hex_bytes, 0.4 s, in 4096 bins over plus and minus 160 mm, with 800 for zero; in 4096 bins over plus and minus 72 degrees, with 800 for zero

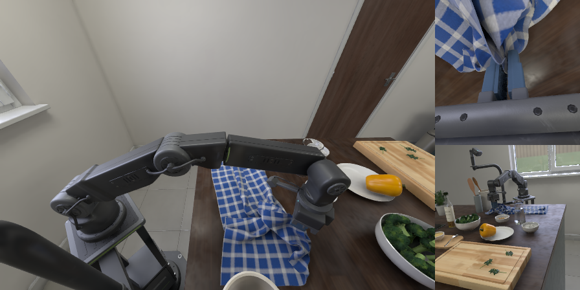R 229 417 201, 0 100 0, 53 0 85, 6. Camera 492, 0 59 81, 100 0 0

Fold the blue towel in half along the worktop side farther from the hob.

8F872E6468017FE9F1EB7
